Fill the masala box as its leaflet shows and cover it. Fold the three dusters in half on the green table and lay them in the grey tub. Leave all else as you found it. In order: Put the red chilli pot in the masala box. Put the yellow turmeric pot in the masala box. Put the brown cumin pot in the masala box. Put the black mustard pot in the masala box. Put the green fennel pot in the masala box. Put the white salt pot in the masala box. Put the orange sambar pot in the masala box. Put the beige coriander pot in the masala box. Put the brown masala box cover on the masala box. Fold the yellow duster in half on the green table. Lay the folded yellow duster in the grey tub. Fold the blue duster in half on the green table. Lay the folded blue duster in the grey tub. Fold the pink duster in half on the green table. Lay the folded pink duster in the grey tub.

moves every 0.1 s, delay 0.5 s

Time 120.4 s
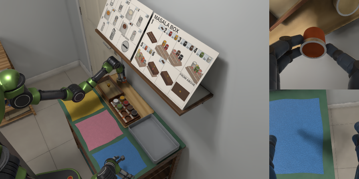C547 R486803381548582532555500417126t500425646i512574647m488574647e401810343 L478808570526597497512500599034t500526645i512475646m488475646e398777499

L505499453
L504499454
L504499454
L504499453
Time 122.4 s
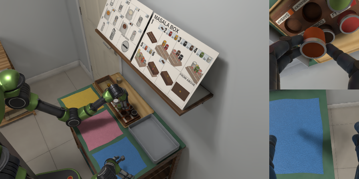C547 R486803381548582532555500417126t500425646i512574647m488574647e401810343 L487808498526597498511500599034t500526645i512475646m488475646e398797463

L499512499
hold
hold
hold
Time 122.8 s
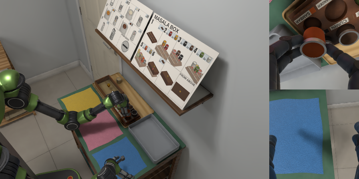C547 R486803381548582532555500417126t500425646i512574647m488574647e401810343 L488811487526597498511500599034t500526645i512475646m488475646e397798458

hold
hold
hold
hold
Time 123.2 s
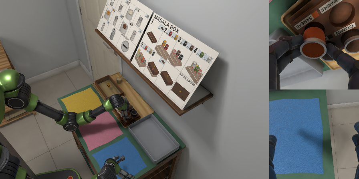C547 R486803381548582532555500417126t500425646i512574647m488574647e401810343 L488817486526597497511500599034t500526645i512475646m488475646e395800457

L499499501
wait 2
L499500500
L498503500
L498505500
L498507500
L499507501
L499507501
L499507500
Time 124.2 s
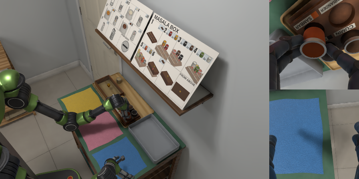C547 R486803381548582532555500417126t500425646i512574647m488574647e401810343 L488817487526597497511500599034t500526645i512475646m488475646e395800457

L498507500
L499499500
L500495500
hold
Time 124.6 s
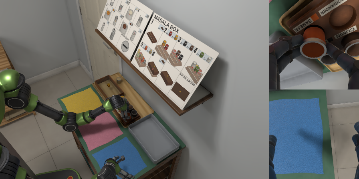C547 R486803381548582532555500417126t500425646i512574647m488574647e401810343 L488819487525597497511500599034t500526645i512475646m488475646e394800457

hold
hold
hold
L499499500
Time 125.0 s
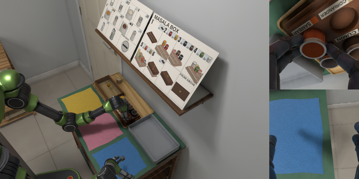C547 R486803381548582532555500417126t500425646i512574647m488574647e401810343 L488821487525597497511500599034t500526644i512475646m488475646e393801457

L498499500499501500500
L498500500
L498502500
L499504499
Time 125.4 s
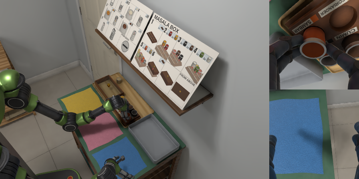C547 R486803381548582532555500417126t500425646i512574647m488574647e401810343 L488820487526597497511500599034t500526644i512475646m488475646e394801457

L499506499
L499507499
L499507500
L499507500
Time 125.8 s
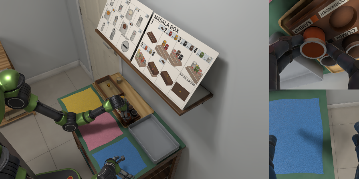C547 R486803381548582532555500417126t500425646i512574647m488574647e401810343 L488820487525597497512501599034t500526644i512475646m488475646e394801457

L499506500
hold
L499499500
hold
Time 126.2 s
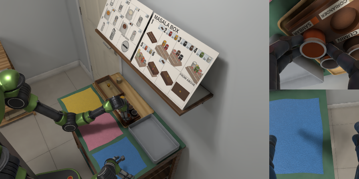C547 R486803381548582532555500417126t500425646i512574647m488574647e401810343 L488822486525597496512501599034t500526644i512475646m488475646e393801457

L499499500
hold
hold
hold
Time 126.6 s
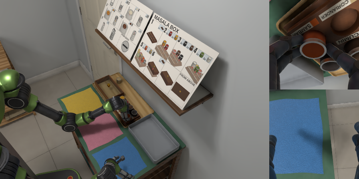C547 R486803381548582532555500417126t500425646i512574647m488574647e401810343 L488823486526597496512501599034t500526644i512475646m488475646e393801457

Lt500490498
Lt500495499i500505499m500504499
Lt500501500i500499500m500499500
Lt500501500i500498500m500498500
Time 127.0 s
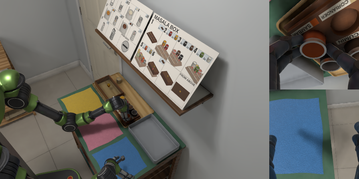C547 R486803381548582532555500417126t500425646i512574647m488574647e401810343 L488823487525597496512501599034t500526644i512475646m488475646e393801457

Lt500502500i500497500m500497500
Lt500503500i500497500m500497500
hold
Li500498500m500498500
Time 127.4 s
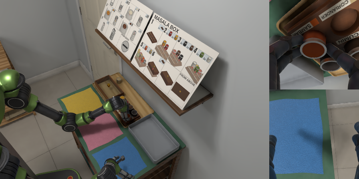C547 R486803381548582532555500417126t500425646i512574647m488574647e401810343 L488823486525597496512501599037t500527645i512474646m488474646e393801457

hold
Lt500501500i500499500
Li500499500m500499500
L499497500
L499494500
L499489500
L499485500t500501501
L499480500
L499476500
L499479500
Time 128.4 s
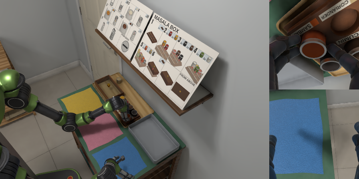C547 R486803381548582532555500417126t500425646i512574647m488574647e401810343 L488823487525597496512501599044t500531645i512470646m488470646e393801457

hold
hold
L499497500
hold
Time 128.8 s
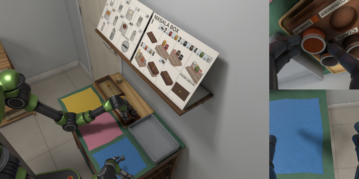C547 R486803381548582532555500417126t500425646i512574647m488574647e401810343 L488819487525597496512501599046t500532646i512469646m488469646e394801457

hold
L497499507
L495499516500498500500
L493499529500496500500
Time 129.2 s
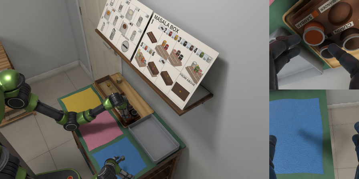C547 R486803381548582532555500417126t500425646i512574647m488574647e401810343 L488814487525597496512501599046t500532646i512469646m488469646e395799458

L491498539500495500500
L489498546501494499500
L489498548501494499500
L488498549501494499500
